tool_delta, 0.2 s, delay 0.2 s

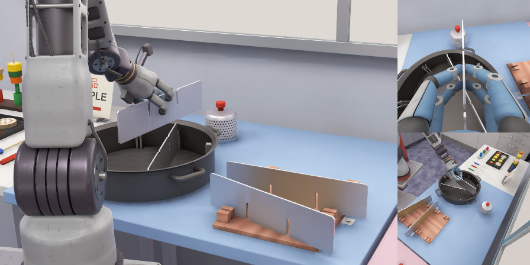R -105 469 1522, 45 66 60, 80 -1 -59, 0, tips 18 -6 146, 18 7 146, -18 6 146, -18 -7 145. Base. Camera 656, -1 34 94, 100 3 0

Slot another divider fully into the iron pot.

R476445480524500480500t500523485i500465477m500467478r500531479 B500500500
